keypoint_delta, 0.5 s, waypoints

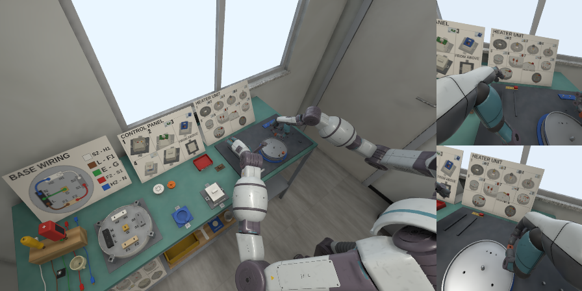R 395 943 860, -29 94 -20, -59 -1 81, 2, tips 24 40 133, 27 71 136, 9 55 82. L 188 905 712, 41 77 49, 77 0 -64, 119, tips 21 41 132, 30 -157 133, 6 -158 134. Base. Camera 1034, 3 78 63, 100 -3 0

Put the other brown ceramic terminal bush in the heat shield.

R505501390509500492509500481t501505498i501494497m500501497 L500499500496500503503500497t500501500i500499500 B500500500
